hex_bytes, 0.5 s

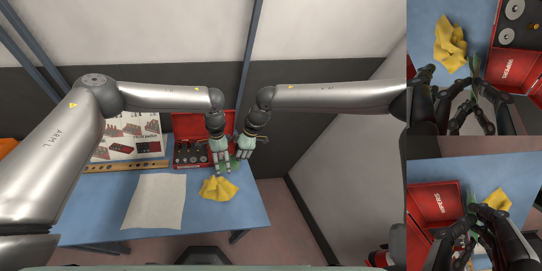R 161 526 383, -17 98 -6, 9 -5 -99, 0, tips 0 -7 145, 23 -1 145, 0 10 150, -23 -2 145. L 79 525 377, 17 98 -3, -9 5 100, 0, tips 0 8 146, 23 -78 145, 0 -10 148, -23 -78 145. Base. Head 0 45. Camera 669, 0 71 70, 100 0 0

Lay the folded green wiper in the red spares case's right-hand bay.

81464D8686A27FB850FFF80080080080080080080080080080080080080E9B286994B80C7C9FFF800800800800800800800800800800800800800800800800800
